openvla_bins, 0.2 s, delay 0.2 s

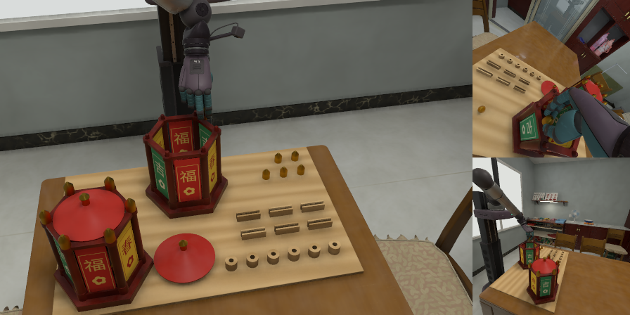R -78 -115 1240, 1 75 66, 2 66 -75, 15, tips 14 30 125, 24 58 126, 6 61 125, -10 40 61, -21 40 56. Base. Camera 1756, 0 -76 -65

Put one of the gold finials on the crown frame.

95 134 114 126 120 122 1 128 128 128 128 128 128 128 128 128 128 128 128 128 128 128 128 128 128
